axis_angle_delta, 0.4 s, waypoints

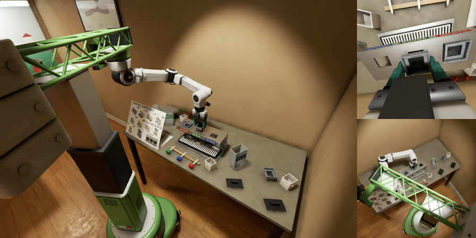R 365 -462 206, 0 0 -100, 50 87 0, 65. Base. Camera -571 -491 890, 82 16 -55, 14 -99 -8

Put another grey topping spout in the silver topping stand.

position: 0.1 -0.1 -1.1; rotation: -0.47 -0.85 -0.24 0.1; gripper: 5.5
base: 0.0 0.0 0.0
